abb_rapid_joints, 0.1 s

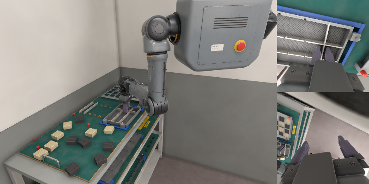R joints 121 22 -123 84 -73 30 149, 560 -173 399, 0 0 -100, 0 -100 0, 94. L joints -9 -1 16 104 10 -95 30, 358 358 31, 0 0 -100, 83 -56 -1, 18. Torso joints 535. Base. Camera -725 455 656, 90 -15 -41, -18 -98 -3
T_ROB_R: MoveAbsJ [121.0,21.9,-122.7,84.3,-73.0,30.4,148.7], vmax, fine, tool0;
T_ROB_R: g_MoveTo 94.0;
T_ROB_L: MoveAbsJ [-9.4,-1.5,15.8,104.4,9.7,-95.3,30.3], vmax, fine, tool0;
T_ROB_L: g_MoveTo 17.5;
Set_torso [535.4];
Set_base [0.0,0.0,0.0];

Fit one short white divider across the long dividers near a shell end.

T_ROB_L: MoveAbsJ [-9.3,-1.5,15.8,104.5,9.7,-95.4,30.2], vmax, fine, tool0;
T_ROB_L: g_MoveTo 20.2;
